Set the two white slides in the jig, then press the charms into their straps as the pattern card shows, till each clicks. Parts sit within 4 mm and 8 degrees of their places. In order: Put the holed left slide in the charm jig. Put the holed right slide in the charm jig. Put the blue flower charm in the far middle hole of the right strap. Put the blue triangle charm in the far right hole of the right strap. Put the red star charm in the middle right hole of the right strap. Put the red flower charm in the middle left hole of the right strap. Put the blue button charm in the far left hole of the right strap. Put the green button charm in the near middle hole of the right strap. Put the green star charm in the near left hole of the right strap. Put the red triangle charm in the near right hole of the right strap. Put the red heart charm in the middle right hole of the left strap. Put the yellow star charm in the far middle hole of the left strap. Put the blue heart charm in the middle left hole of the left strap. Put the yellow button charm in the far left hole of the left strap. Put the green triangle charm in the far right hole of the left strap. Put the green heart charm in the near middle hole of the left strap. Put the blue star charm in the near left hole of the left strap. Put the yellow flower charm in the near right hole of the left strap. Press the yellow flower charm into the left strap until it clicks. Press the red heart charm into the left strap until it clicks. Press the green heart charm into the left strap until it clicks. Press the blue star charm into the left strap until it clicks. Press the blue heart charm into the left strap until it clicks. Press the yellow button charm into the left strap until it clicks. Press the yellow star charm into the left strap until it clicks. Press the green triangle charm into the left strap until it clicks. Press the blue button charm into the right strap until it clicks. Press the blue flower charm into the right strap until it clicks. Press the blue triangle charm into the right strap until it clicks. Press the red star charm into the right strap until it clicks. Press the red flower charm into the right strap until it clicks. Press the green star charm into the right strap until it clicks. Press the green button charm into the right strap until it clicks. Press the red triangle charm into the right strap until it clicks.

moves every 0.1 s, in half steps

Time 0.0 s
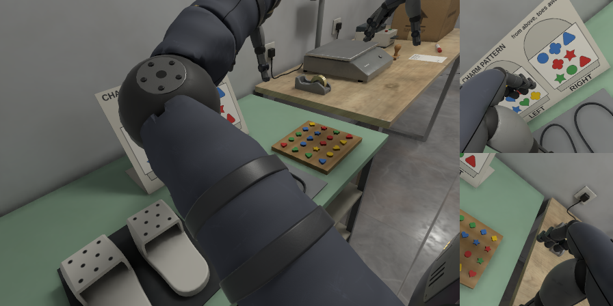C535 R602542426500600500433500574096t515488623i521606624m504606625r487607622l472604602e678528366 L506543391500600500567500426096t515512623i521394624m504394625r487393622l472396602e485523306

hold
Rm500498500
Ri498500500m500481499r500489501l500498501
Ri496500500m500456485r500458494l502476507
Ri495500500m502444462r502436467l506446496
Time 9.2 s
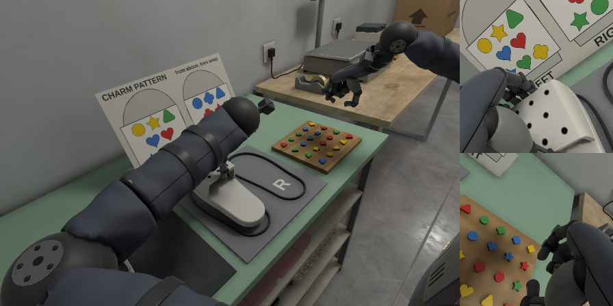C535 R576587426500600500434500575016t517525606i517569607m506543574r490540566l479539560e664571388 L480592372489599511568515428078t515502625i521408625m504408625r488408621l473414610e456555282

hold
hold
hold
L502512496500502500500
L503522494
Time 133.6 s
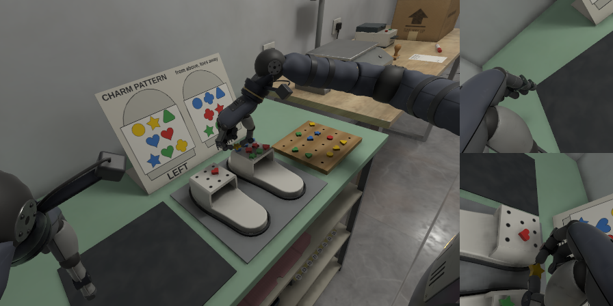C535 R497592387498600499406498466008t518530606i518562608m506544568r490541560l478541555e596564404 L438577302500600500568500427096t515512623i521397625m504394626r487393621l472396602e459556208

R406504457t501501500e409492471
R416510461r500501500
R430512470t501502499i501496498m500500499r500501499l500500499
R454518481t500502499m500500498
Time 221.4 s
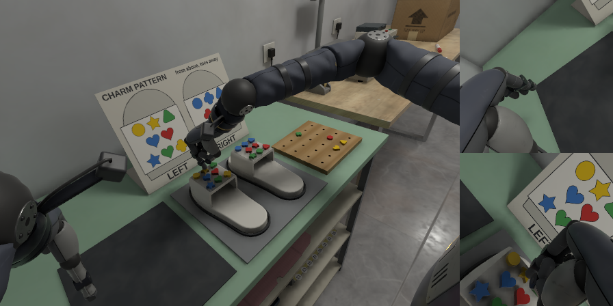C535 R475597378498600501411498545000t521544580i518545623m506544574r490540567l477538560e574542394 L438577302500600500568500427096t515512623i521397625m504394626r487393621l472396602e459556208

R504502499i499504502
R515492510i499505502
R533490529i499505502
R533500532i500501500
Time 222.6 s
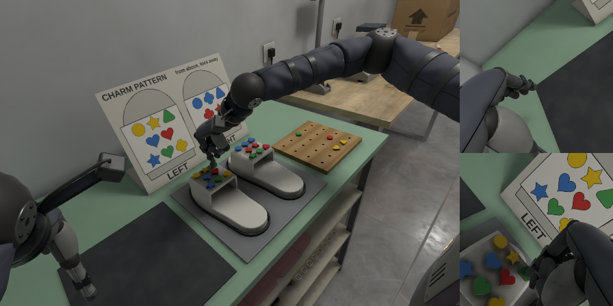C535 R481597383500600500411500545000t521544580i518547624m506544574r490540567l477538560e580542396 L437578302500600500568500427096t515512623i521397625m504394626r487393621l472396602e459556208

R500492497i499503501
Ri499502500
Ri500501500
hold
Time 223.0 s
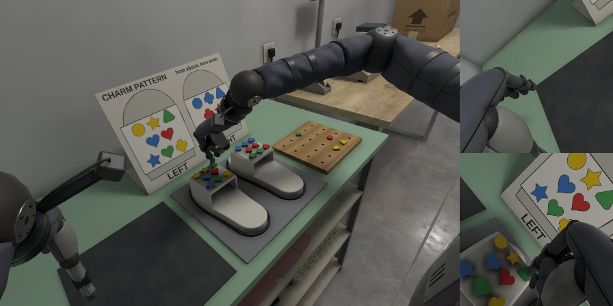C535 R481596383500600500411500545000t521544580i517548624m506544574r490540567l477538560e580541396 L438577302500600500568500427096t515512623i521397625m504394626r487393621l472396602e459556208

R500502500
hold
R514496512
R535490533
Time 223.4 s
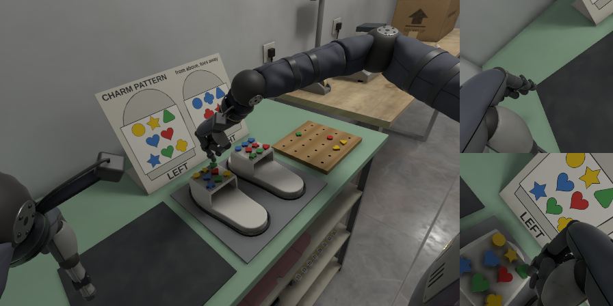C535 R483595385500600501411500545000t521544580i518548624m506544574r490540567l477538560e581541397 L437578302500600500568500427096t515512623i521397625m504394626r487393621l472396602e459556208

R553490552
R562494562
R561500558e569504523
R550508546e558506517
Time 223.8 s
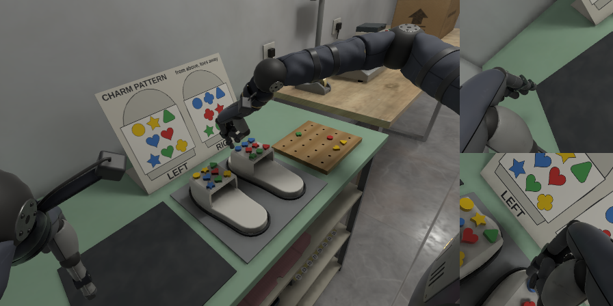C535 R496594397500600500411500545000t521544580i518548624m506544574r490540567l477538560e595542402 L438577302500600500568500427096t515512623i521397625m504394626r487393621l472396602e459556208

R531516529e534506509
R512526513
R501530504
R501538501i499503501
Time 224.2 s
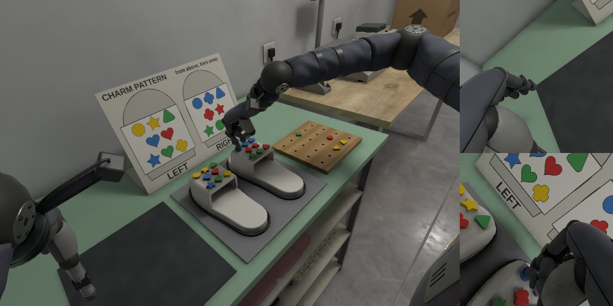C535 R498597399499600501410498545000t521544580i518545623m506544574r490540567l477538560e600543403 L438577302500600500568500427096t515512623i521397625m504394626r487393621l472396602e459556208

R503540500
Ri499505502
R506524500
R506502500
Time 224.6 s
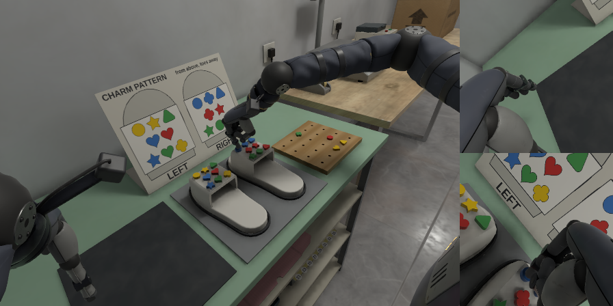C535 R498597399499600501410499545000t521544580i518545623m506544574r490540567l477538560e600544403 L438578302500600500568500427096t515512623i521397625m504394626r487393621l472396602e459556208

R515492513
R533490532i499504501
R533500532i499500500
R517516514i500498500
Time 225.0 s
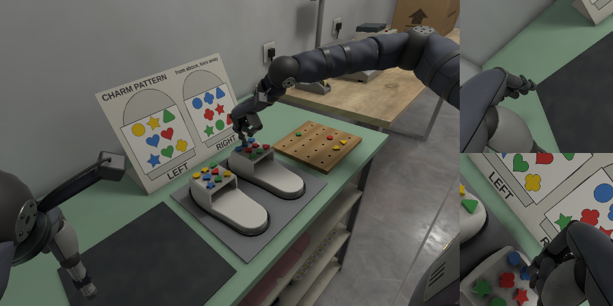C535 R503596404500600500411499545000t521544580i517549625m506544574r490540567l477538560e605544404 L438577302500600500568500427096t515512623i521397625m504394626r487393621l472396602e459556208

R501528501i500499500
R499538499e499508501
R501540499
Ri499503501
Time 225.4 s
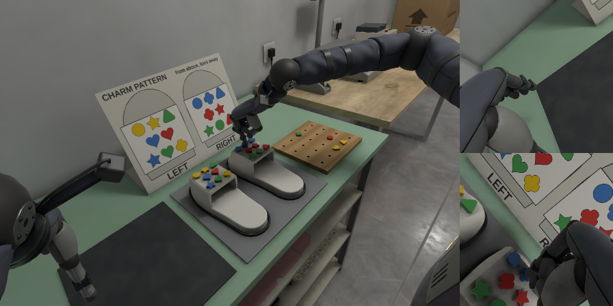C535 R503597404498600501411497545000t521544580i518545623m506544574r490540567l477538560e606544404 L438577301500600500568500427096t515512623i521397625m504394626r487393621l472396602e459556208

R504524499
R504502499i499504501
R514492512i499504501
R532490530i499504501
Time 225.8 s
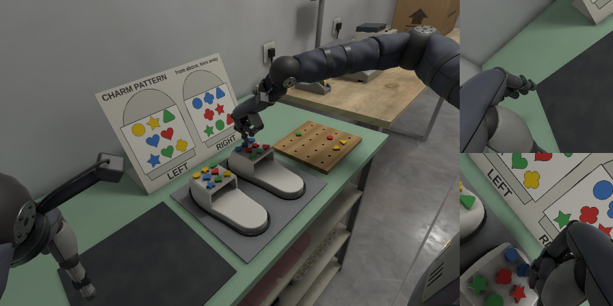C535 R505596406500600500411500545000t521544580i517546624m506544574r490540567l477538560e607544404 L437578302500600500568500427096t515512623i521397625m504394626r487393621l472396602e459556208

R532498530i500502501
R517516514
R503530503
R499538499e499508501
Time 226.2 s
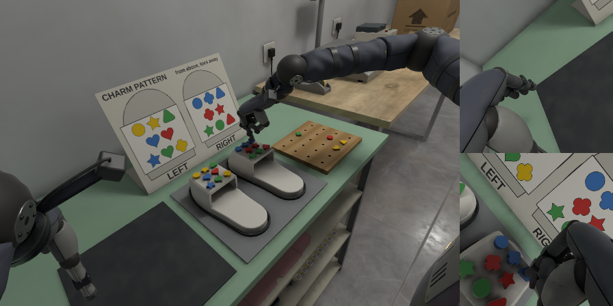C535 R508597409498600501411498545000t521544580i518545623m506544574r490540567l477538560e611546405 L438577302500600500568500427096t515512623i521397625m504394626r487393621l472396602e459556208

R501540499
Ri499505502
R504524499
R503502497i499506502
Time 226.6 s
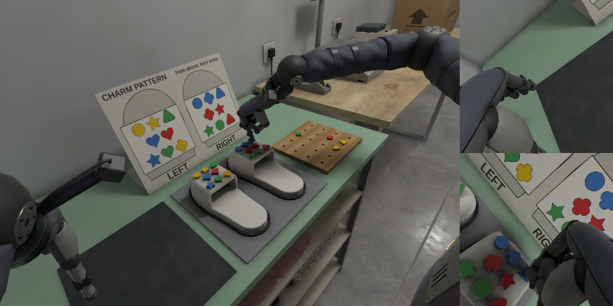C535 R508597409499600501411499545000t521544580i518546624m506544574r490540567l477538560e611545405 L438577302500600500568500427096t515512623i521397625m504394626r487393621l472396602e459556208

R507492482
R515490455i499505502
R515498452i499503501
R508516473i500499500
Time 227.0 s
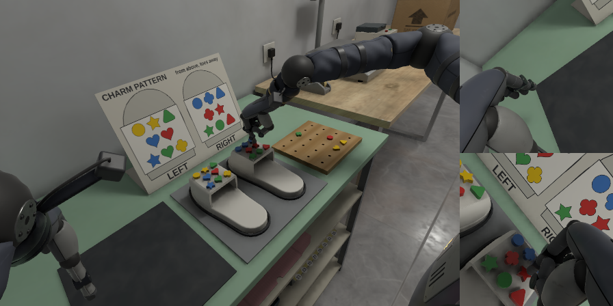C535 R511596401500600501411499545000t521544580i517550625m506544574r490540567l477538560e612544404 L438577302500600500568500427096t515512623i521397625m504394626r487393621l472396602e459556208

R502530496
R501540499e499508501
R504542499
hold
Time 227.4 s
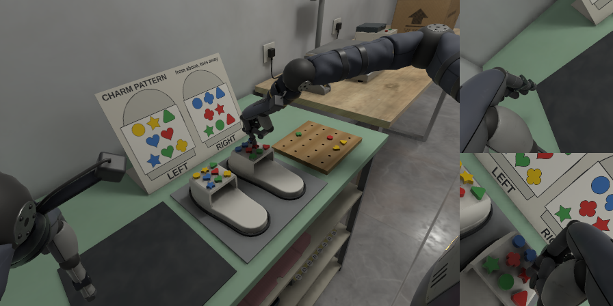C535 R510597402497600502411497545000t521544580i517547624m506544574r490540567l477538560e613544405 L438577301500600500568500427096t515512623i521397625m504394626r487393621l472396602e459556208

R506526497
R506504497
R492494486
R471492470
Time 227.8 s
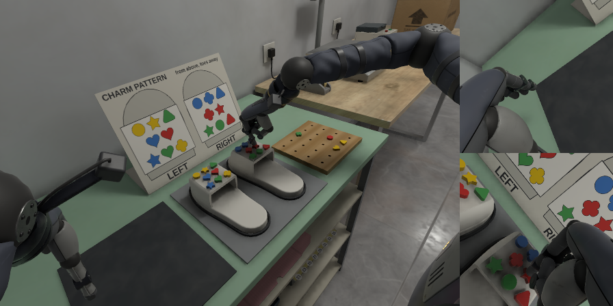C535 R509596400500600500411500545000t521544580i517548625m506544574r490540567l477538560e612544404 L438578302500600500568500427096t515512623i521397625m504394626r487393621l472396602e459556208

R468500470
R483516483
R497528497
R503538500i500501500e496510501
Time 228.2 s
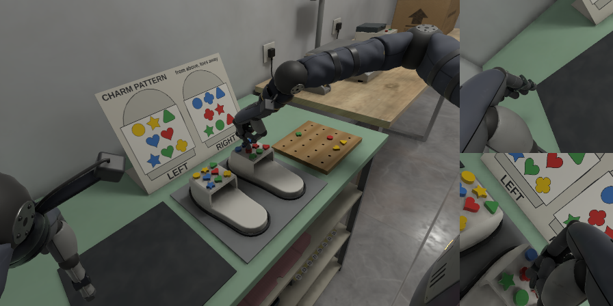C535 R505597397499600501411498545000t521544580i518544623m506544574r490540567l477538560e606544404 L438577302500600500568500427096t515512623i521397625m504394626r487393621l472396602e459556208

R503542500i500502501
Ri499505502
R506524500
R507500499i499508503
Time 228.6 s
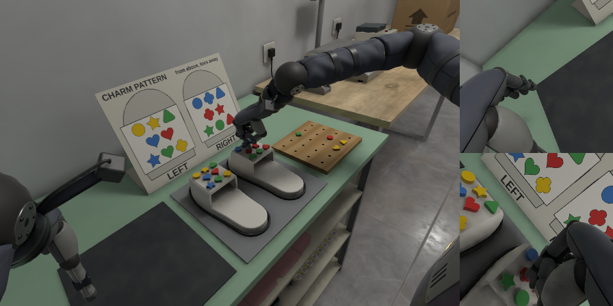C535 R505597396499600501411499545000t521544580i518544623m506544574r490540567l477538560e606543404 L438578302500600500568500427096t515512623i521397625m504394626r487393621l472396602e459556208

R510490482
R516490456i499506502
R517500454i499502501
R509516475i500499500
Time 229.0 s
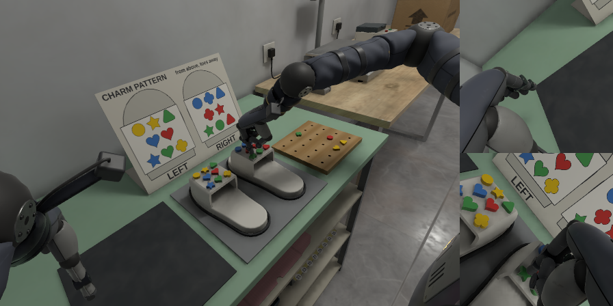C535 R508596389500600501411499545000t521544580i517551625m506544574r490540567l477538560e607542404 L438577302500600500568500427096t515512623i521397625m504394626r487393621l472396602e459556208

R502528496i500498499e499506501
R501540501e496510501
R503540500
Ri500501501
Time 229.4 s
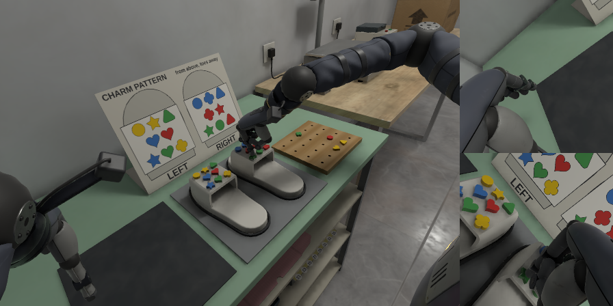C535 R507597389497600502411497545000t521544580i518546624m506544574r490540567l477538560e607542404 L438577302500600500568500427096t515512623i521397625m504394626r487393621l472396602e459556208

R506524497
R507502499
R517492512i500501500
R533492529i500499500
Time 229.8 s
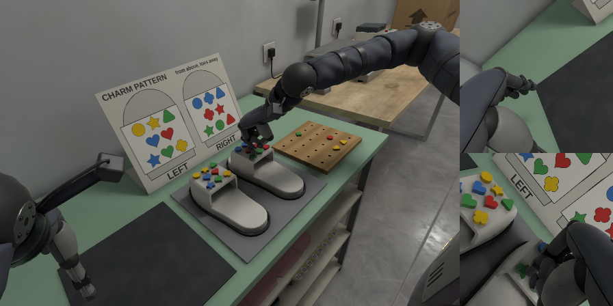C535 R509596391500600500411500545000t521544580i517547624m506544574r490540567l477538560e608542404 L437578302500600500568500427096t515512623i521397625m504394626r487393621l472396602e459556208

R533500529
R518518516
R503530506
R499538501e496508501
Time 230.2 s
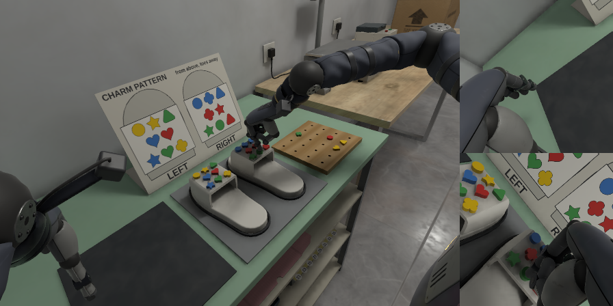C535 R512597394498600501410498545000t521544580i518544623m506544574r490540567l477538560e613544404 L438577302500600500568500427096t515512623i521397625m504394626r487393621l472396602e459556208

R503542500
hold
R507524499i499506502
R507502499i499506502
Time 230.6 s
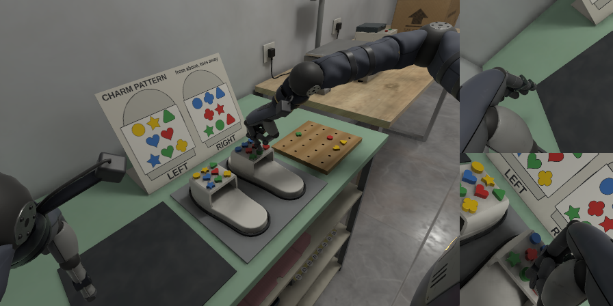C535 R513597394499600501411499545000t521544580i518545624m506544574r490540567l477538560e613543404 L438578302500600500568500427096t515512623i521397625m504394626r487393621l472396602e459556208

R517492512i499506502
R530490532i499505502
R533500532i500502501
R518516516i500498500
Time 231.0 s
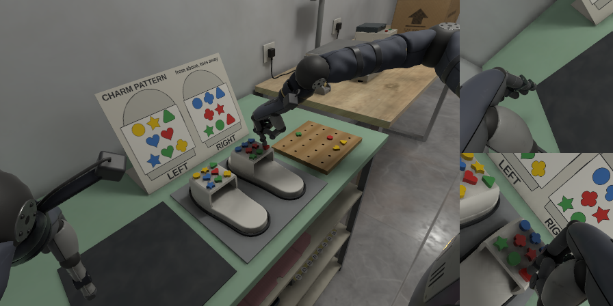C535 R518596399500600500411499545000t521544580i517551625m506544574r490540567l477538560e619544404 L438577302500600500568500427096t515512623i521397625m504394626r487393621l472396602e459556208

R503528503
R500540500i500497499
R503542500
R506540497
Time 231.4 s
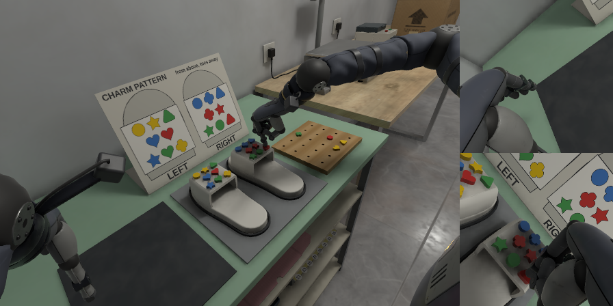C535 R517597399497600502411497545000t521544580i517546624m506544574r490540567l477538560e620545405 L438577301500600500568500427096t515512623i521397625m504394626r487393621l472396602e459556208

hold
hold
Ri500502501
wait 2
Ri499503501
R506538497
R506520497i499504501e497496500
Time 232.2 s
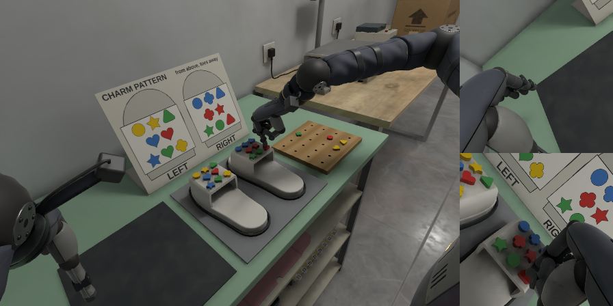C535 R517597399497600502411497545000t521544580i517546624m506544574r490540567l477538560e620545405 L438577301500600500568500427096t515512623i521397625m504394626r487393621l472396602e459556208

R507500499e497484497
R504494499e499490499
R501492499i499503501e500498500
Ri500502501e500496500
